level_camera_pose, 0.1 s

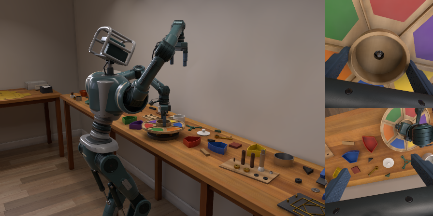R 92 181 1739, 0 100 0, -58 0 81, 110. L 10 576 1868, -1 100 0, -10 -1 99, 98. Base. Camera 1530, 0 25 97, 100 0 0
R523545685500600500442500581110 L503644717499600500490499599098 B500500500

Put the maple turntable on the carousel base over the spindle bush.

L502644717499600501490499599088
